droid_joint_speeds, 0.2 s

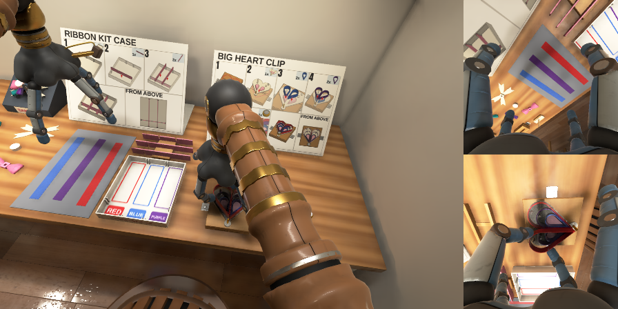R joints -34 -15 7 107 1 -91 -110, 392 -105 59, 2 -1 -100, -74 67 -2, 48, tips 0 -34 179, 134 0 167, 0 33 180, -135 0 166. L joints 0 -5 13 111 1 -106 77, 479 341 159, 0 0 -100, 0 -100 0, 195, tips 0 110 179, 110 0 179, 0 -110 179, -110 0 179. Torso joints 638. Camera 67 -150 569, 67 7 -74, 19 -98 8

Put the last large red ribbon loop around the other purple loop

[0.00, 0.01, 0.00, -0.06, 0.00, 0.05, 0.00, 0.83, 0.000, 0.000, 0.000, 0.000, 0.000, 0.000, 0.000, 0.000, 0.000, 0.000, 0.000, 0.000, 0.00, 0.00, 0.00, 0.00, 0.00, 0.00, 0.00, 0.00, 0.000, 0.000, 0.000, 0.000, 0.000, 0.000, 0.000, 0.000, 0.000, 0.000, 0.000, 0.000, 0.000]
